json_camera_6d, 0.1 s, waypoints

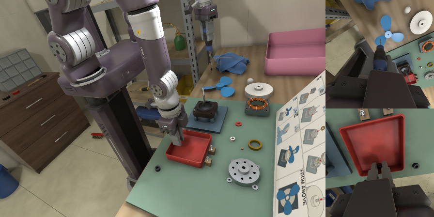R 53 107 605, 23 78 58, -45 61 -65, 14. L 197 -315 770, 23 79 57, 40 46 -80, 29. Base. Camera 497, -24 -79 -57
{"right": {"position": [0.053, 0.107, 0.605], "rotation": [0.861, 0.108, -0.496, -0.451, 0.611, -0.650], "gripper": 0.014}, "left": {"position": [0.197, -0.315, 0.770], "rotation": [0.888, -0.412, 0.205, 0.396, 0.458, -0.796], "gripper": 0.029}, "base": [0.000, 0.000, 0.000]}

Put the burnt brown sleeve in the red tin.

{"right": {"position": [0.056, 0.116, 0.611], "rotation": [0.861, 0.100, -0.498, -0.446, 0.617, -0.648], "gripper": 0.000}, "left": {"position": [0.197, -0.315, 0.770], "rotation": [0.891, -0.407, 0.202, 0.393, 0.465, -0.793], "gripper": 0.000}, "base": [0.000, 0.000, 0.000]}
